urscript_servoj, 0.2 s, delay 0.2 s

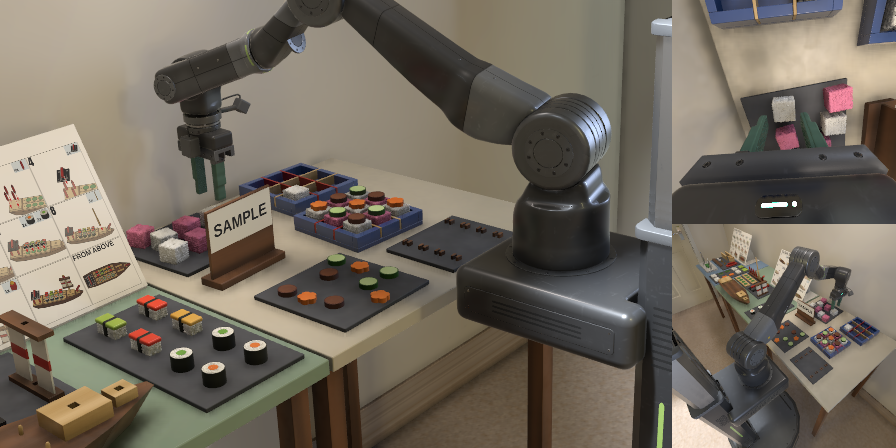R joints -13 68 42 0 69 107, 759 91 79, 0 0 -100, -100 7 0, 46. Torso joints 491. Base. Camera -763 1358 800, 64 -67 -38, -74 -67 -6
servoj([-0.2212, 1.1896, 0.7406, 0.0011, 1.2099, 1.8605])
rq_move(148)
set_torso([0.491])
set_base([0.000, 0.000, 0.0000])

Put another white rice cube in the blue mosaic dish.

servoj([-0.2213, 1.2318, 0.7456, 0.0017, 1.1621, 1.8601])
set_base([0.000, 0.000, 0.0006])
